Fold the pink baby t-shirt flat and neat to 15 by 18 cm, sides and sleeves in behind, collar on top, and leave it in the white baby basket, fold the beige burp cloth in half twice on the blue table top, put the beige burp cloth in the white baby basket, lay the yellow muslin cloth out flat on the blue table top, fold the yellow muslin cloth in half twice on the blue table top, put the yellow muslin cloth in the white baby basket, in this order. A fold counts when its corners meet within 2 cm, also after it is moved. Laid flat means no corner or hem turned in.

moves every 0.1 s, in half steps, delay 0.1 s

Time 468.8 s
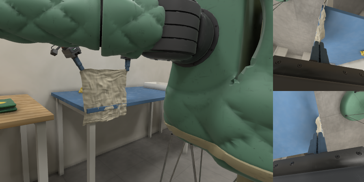C508 R483507522497600492570496429002e606442557 L425507465541584535431503572002e389475323

R455516555498500496500e445516502 L451514550495502498500e492506566
R452518556497500495500e440516500 L448518554496502497500e492506568
R452518556496500495500e437520499 L448518554496500497500
R452524554496500497500e437526499 L449520551495500498500
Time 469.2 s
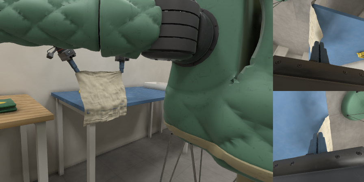C508 R472510533501599489570492429002e596445557 L414511477544584532432508573002e388476335

R454524553498500496500e437526497 L450522548496502500500
R460528550498500496500e438528496 L455526546497502499500
R462530545e443530496 L458530542497500499500
R463532544499500498500e440532495 L459532539497500499500
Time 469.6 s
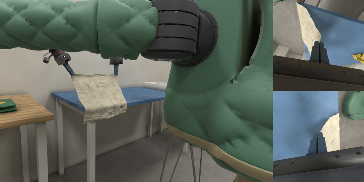C508 R460518546503599486570488429002e585449556 L402518489547584529433512574002e387479347

R466536541e442534494 L463534538497500499500
R468538540499500498500e441534493 L464536535
R471536536 L466534532
R474532534 L470532530
